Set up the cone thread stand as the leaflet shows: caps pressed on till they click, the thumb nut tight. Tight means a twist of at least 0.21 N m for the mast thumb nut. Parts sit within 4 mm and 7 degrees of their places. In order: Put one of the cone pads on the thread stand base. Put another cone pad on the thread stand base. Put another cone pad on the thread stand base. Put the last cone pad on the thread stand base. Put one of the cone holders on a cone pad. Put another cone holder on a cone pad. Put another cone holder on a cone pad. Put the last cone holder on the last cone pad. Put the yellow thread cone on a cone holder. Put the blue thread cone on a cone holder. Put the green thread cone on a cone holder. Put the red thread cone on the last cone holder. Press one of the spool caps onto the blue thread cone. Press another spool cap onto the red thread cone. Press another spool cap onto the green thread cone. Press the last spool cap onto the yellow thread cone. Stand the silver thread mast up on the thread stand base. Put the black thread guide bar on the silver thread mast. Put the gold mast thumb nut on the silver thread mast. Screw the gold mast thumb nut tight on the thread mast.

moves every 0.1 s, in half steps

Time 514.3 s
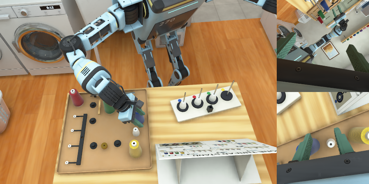C556 R485720362550587495490500401048e414675428 L629674415409538485480427434110e649673491

R443566489500466500500e502506498
R468568494500474500500
R490552499500484502500
R498524502
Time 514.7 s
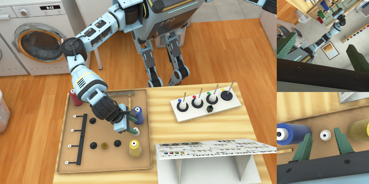C556 R479733361550587503506500400048e416677427 L629674415409538485480427434110e649673491

R500504502500498500500
hold
hold
R504522498
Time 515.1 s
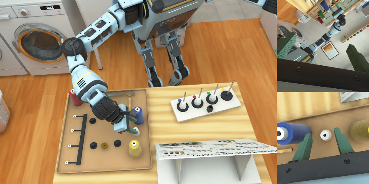C556 R479733361550586503507500400048e416677427 L629674415409538485480427434110e649673491

R506542498
R504548498
R502540498
R500524500
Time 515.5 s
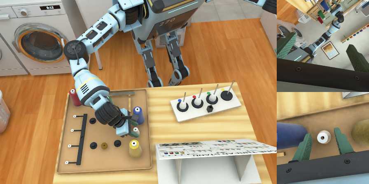C556 R480743361550587504507500400048e417680425 L629674415409538485480427434110e649673491

hold
hold
R500500500498500500460
R500500500500500500460
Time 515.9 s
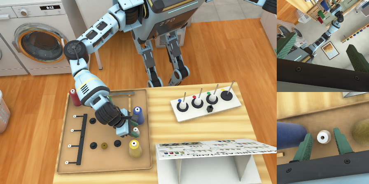C556 R480743361550587503507500400038e417680426 L629674415409538485480427434110e649673491

R500500500500500500460
R500500500500500500469
hold
hold
R500496500
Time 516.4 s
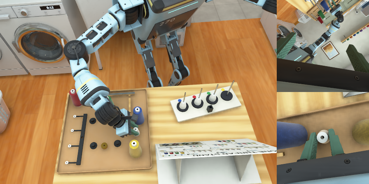C556 R480743361550587503507500400026e417680426 L629674415409538485480427434110e649673491

R500484500
R500470500
R500466500
R502468500
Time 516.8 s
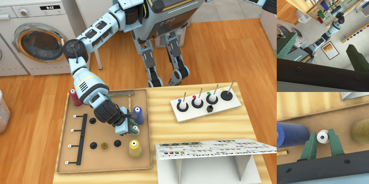C556 R479738361550587503506500400026e416679426 L629674415409538485480427434110e649673491

R502480500
hold
hold
R508474501500510500500
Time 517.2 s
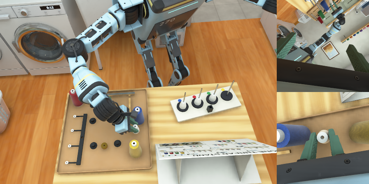C556 R480735361550587503507500400026e416678426 L629674415409538485480427434110e649673491

R524448504500520500500
R555446510498526500500
R583460519500528500500
R598468524500528500500
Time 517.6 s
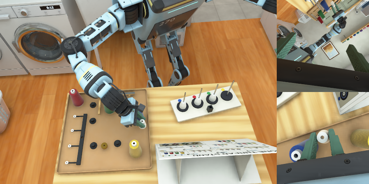C556 R491725363550587494489500401026e416676426 L629674415409538485480427434110e649673491

R600472524500530500500e526490478
R600474524498530500500e532486472
R600474526498530498500e543486467
R600476528500530498500
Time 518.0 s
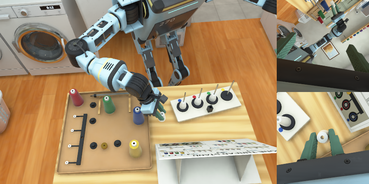C556 R512720369547587483467500405026e423674420 L629674415409538485480427434110e649674491

R598472528500530498500
R596476532500530500500
R596472534500530500500
R593474539500530500500e581476464
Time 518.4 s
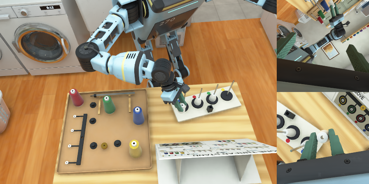C556 R534714375542587474447500415026e437671412 L629674415409538485480427434110e649673491

R591474543498530500500e585472469
R589474547498530500500e592472473
R586474551500530500500
R584474555500530500500
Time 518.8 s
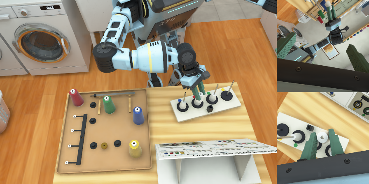C556 R553708386536586465430500429026e458665406 L629673415409538485480427435110e649673491

R582476557500530500500
R582474559498530498500
R580474560498530498500e612468509
R577474562500528500500
